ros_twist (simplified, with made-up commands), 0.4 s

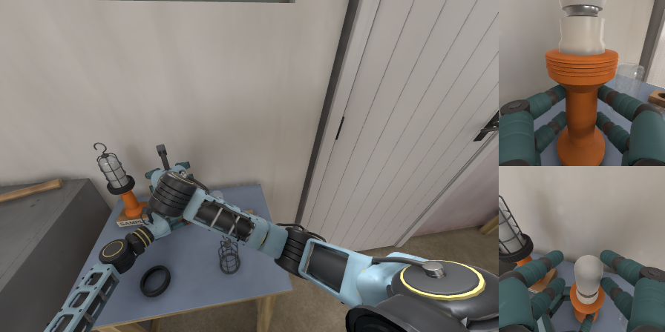R 611 -38 225, 89 -2 -45, -2 -100 -1, 40, tips 19 -28 131, 19 28 131, -19 30 131, -19 -29 131. L 621 -44 72, 50 -86 -7, -86 -51 0, 26, tips 19 21 130, 19 -21 130, -19 -22 131, -19 20 130. Base. Camera 129 -41 581, 69 -38 -61, -48 -88 0

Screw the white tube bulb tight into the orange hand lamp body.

right_twist: {linear: {x: 0.099, y: -0.042, z: -0.003}, angular: {x: 0.01, y: -0.01, z: 0.21}}
right_gripper: {position: 0.041}
right_thumb: {thumb_x: 0.000, thumb_y: 0.000, thumb_z: 0.000}
right_index: {index_x: 0.000, index_y: 0.000, index_z: 0.000}
right_middle: {middle_x: 0.000, middle_y: -0.002, middle_z: 0.001}
right_ring: {ring_x: 0.000, ring_y: 0.000, ring_z: 0.000}
left_twist: {linear: {x: 0.000, y: -0.001, z: 0.000}, angular: {x: 0.00, y: 0.00, z: 0.00}}
left_gripper: {position: 0.011}
left_thumb: {thumb_x: 0.000, thumb_y: 0.000, thumb_z: 0.000}
left_index: {index_x: 0.000, index_y: 0.000, index_z: 0.000}
left_middle: {middle_x: 0.000, middle_y: 0.000, middle_z: 0.000}
left_ring: {ring_x: 0.000, ring_y: 0.000, ring_z: 0.000}
cmd_vel: {linear: {x: 0.000, y: 0.000}, angular: {z: 0.000}}
